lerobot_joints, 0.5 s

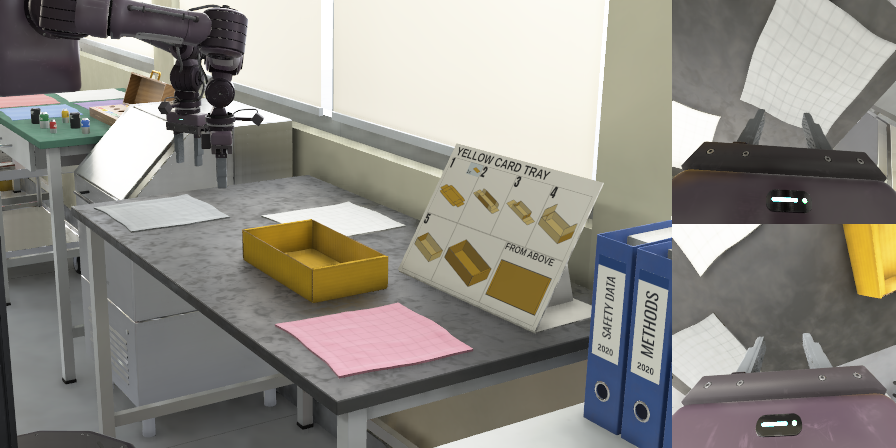R joints 81 22 -103 90 -73 -8 -1, 458 -66 943, 0 1 -100, -37 -93 0, 54. L joints 79 39 -99 92 -74 -9 -14, 477 174 942, 0 0 -100, -40 92 0, 53. Torso joints 859. Base. Camera -511 -2257 1523, 48 83 -28, 86 -50 0
{"right_j1.pos": 80.9, "right_j2.pos": 22.4, "right_j3.pos": -102.9, "right_j4.pos": 90.0, "right_j5.pos": -73.3, "right_j6.pos": -8.3, "right_j7.pos": -0.7, "right_grip.pos": 49, "left_j1.pos": 78.8, "left_j2.pos": 38.6, "left_j3.pos": -99.3, "left_j4.pos": 92.1, "left_j5.pos": -73.8, "left_j6.pos": -9.2, "left_j7.pos": -13.8, "left_grip.pos": 48, "t1.pos": 858.9, "forward.pos": 0.0, "left.pos": 0.0, "turn_left.pos": 0.0}

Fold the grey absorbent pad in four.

{"right_j1.pos": 78.1, "right_j2.pos": 14.1, "right_j3.pos": -102.1, "right_j4.pos": 85.4, "right_j5.pos": -73.9, "right_j6.pos": -10.2, "right_j7.pos": 23.1, "right_grip.pos": 49, "left_j1.pos": 75.2, "left_j2.pos": 46.8, "left_j3.pos": -97.8, "left_j4.pos": 96.6, "left_j5.pos": -72.5, "left_j6.pos": -12.3, "left_j7.pos": 2.5, "left_grip.pos": 48, "t1.pos": 860.1, "forward.pos": 0.0, "left.pos": -0.1, "turn_left.pos": 0.0}
